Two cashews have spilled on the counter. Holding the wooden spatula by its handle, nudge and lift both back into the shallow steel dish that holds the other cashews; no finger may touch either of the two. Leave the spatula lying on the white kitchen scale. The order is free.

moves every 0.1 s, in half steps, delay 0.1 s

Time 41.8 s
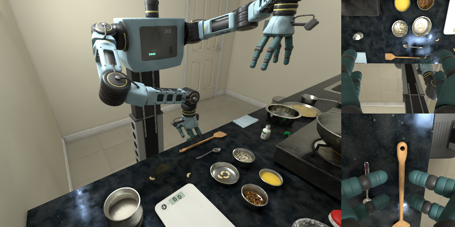C529 R525627417503600495447506585024t519480609i519520609m481520609r481480609e456551388 L586532397500600500417500444112t519566631i519434631m481434631r481566631e587500470

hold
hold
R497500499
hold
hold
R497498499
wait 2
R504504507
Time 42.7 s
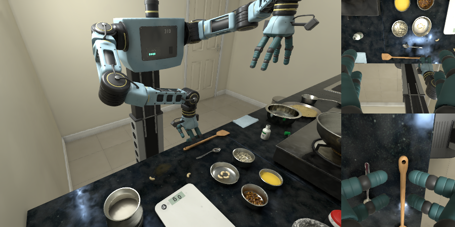C529 R524627417503600495447506585024t519480609i519520609m481520609r481480609e456551388 L586532397500600500417500444112t519566631i519434631m481434631r481566631e587500470

R513510513
R528520525
R540528531
R548532538
R550534539
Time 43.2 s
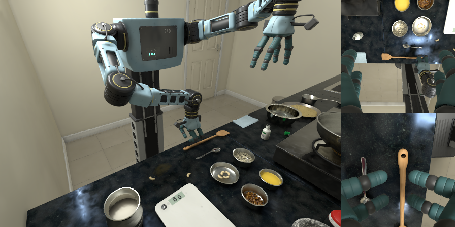C529 R529631420503600495447506585024t519480609i519520609m481520609r481480609e461553392 L586532397500600500417500444112t519566631i519434631m481434631r481566631e587500470

R551534541
R547532539 L497498502
R540526531
R527518523
R513510513
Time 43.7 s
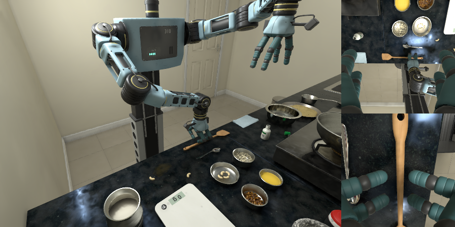C529 R540638428503600495447506585024t519480609i519520609m481520609r481480609e472557402 L586532397500600500417500444112t519566631i519434631m481434631r481566631e587500470

hold
R499500503
hold
hold
hold
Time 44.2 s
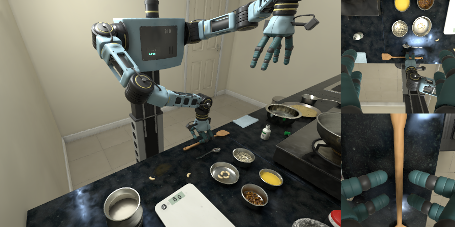C529 R542639429503600495447506585024t519480609i519520609m481520609r481480609e474558404 L586532397500600500417500444112t519566631i519434631m481434631r481566631e587500470

R498502501
R498508501
R499510503
R499512503
R499512503
R499512503
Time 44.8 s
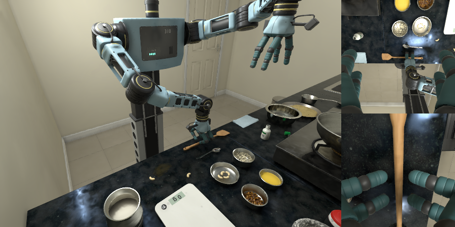C529 R542641429503600495447506585024t519480609i519520609m481520609r481480609e474559406 L586532397500600500417500444112t519566631i519434631m481434631r481566631e587500470

R499512503
R498512501
R497512499
R497512499
R496512501
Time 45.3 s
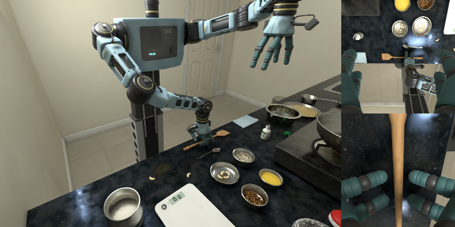C529 R543644430503600495447506585024t519480609i519520609m481520609r481480609e474560407 L586532397500600500417500444112t519566631i519434631m481434631r481566631e587500470

R497512502
R497498499
Ri500501502m500501502
R499496498
Ri500501502m500501502
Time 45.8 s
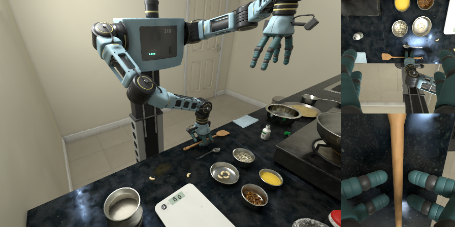C529 R542645430503600495447506585024t519480609i519520608m481520608r481480609e475560408 L586532397500600500417500444112t519566631i519434631m481434631r481566631e587500470

hold
hold
R497500502t500505500i500495500m500495500r500505500
R495500503497498499500
R496500501t500505500i500495500m500495500r500505500
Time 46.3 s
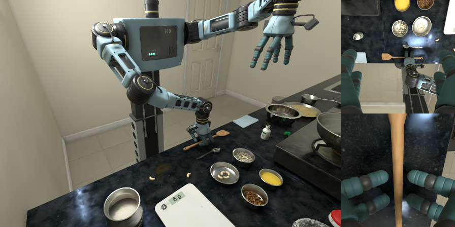C529 R542645430503600495447506585019t519482609i519518609m481518609r481482609e474560408 L586532397500600500417500444112t519566631i519434631m481434631r481566631e587500470

Rt500505500i500495500m500495500r500505500
Rt500505500i500495500m500495500r500505500
Rt500505500i500495500m500495500r500505500
Rt500499500i500500499m500497500r500505500
Rt500504497i500493495m500494495r500506496
Rt500509493i500487489m500487489r500512490
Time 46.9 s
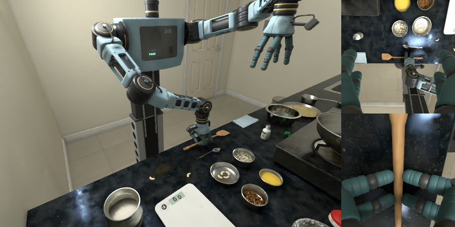C529 R542645430503600494446507584009t519488609i519513609m481512610r481489610e474560407 L586532397500600500417500444112t519566631i519434631m481434631r481566631e587500470

Rt500512490i500483485m500483484r500516484
Rt500508494i500487491m500487490r500513489
Rt500508494i500487490
Ri500486489m500487489r500513489
Rt500509493m500486488
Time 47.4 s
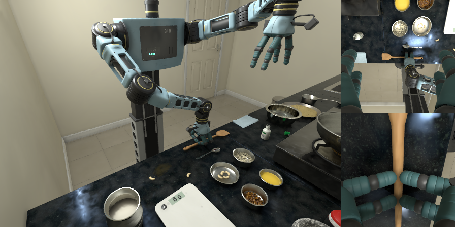C529 R542644430503600494447507584003t519491607i519509607m481509607r481491607e474560407 L586532397500600500417500444112t519566631i519434631m481434631r481566631e587500470

R497498502
R497492502
R497476502
R493458500500502500500
R467446497501510502500
R438444493499518503500
R404458491501530504500
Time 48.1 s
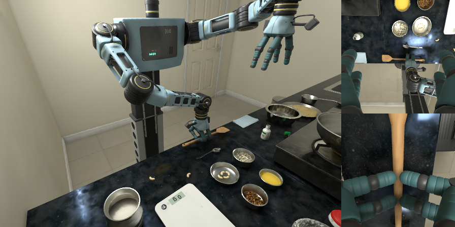C529 R540637429503600494449507586003t519491607i519509607m481509607r481491607e473558404 L586532397500600500417500444112t519566631i519434631m481434631r481566631e587500470

R383474488500538507500
R372484490501542509500
R370488492502544511500
R376488493502544511500
R379490493504546509500r500514488
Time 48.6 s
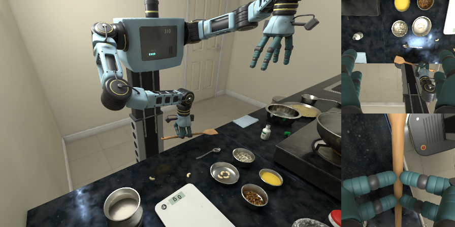C529 R515632427497600494475505597003t519491607i519509607m481509607r481491607e455558393 L586532397500600500417500444112t519566631i519434631m481434631r481566631e587500470

R384490494504546509500
R390490496504544509500
R396488494504544509500
R400488496504544509500
R406488495505546508500e415478494
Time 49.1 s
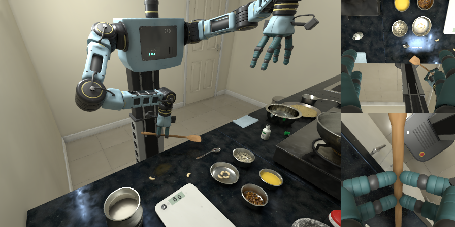C529 R491630426490600499508502600003t519491607i519509607m481509607r481491607e435558389 L586532397500600500417500444112t519566631i519434631m481434631r481566631e587500470

R410490494505546508500e416474495
R415490491507544507500
R421490489507544507500
R426488489507544507500
R429488487506544506500
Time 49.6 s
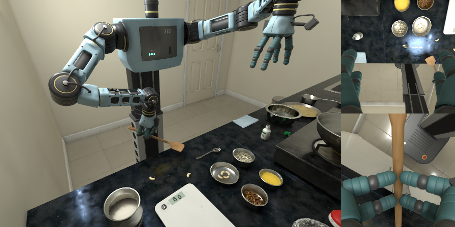C529 R472627424486599508541498591003t519491607i519509607m481509607r481491607e415552388 L586532397500600500417500444112t519566631i519434631m481434631r481566631e587500470

R434488483506544506500
R439488480506544506500
R444488477508544505500
R448492475507544503500
R456504474507538503500
